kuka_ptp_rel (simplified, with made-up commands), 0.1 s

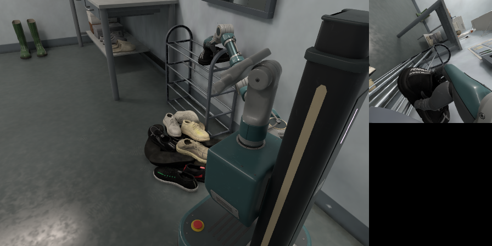R joints 95 39 -25 29 28 -69 -30, 715 -572 569, 15 -37 -92, 98 -4 18, 63, tips 29 1 125, 21 81 128, 3 76 126, -14 75 122, -28 70 109. Torso joints 50. Base. Camera -218 517 1057, 60 -57 -57, -68 -73 2

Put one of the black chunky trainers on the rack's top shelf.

PTP_REL {A1 -0.69, A2 0.27, A3 0.33, A4 0.64, A5 0.32, A6 -0.05, A7 0.20}
GRIP(47.6)
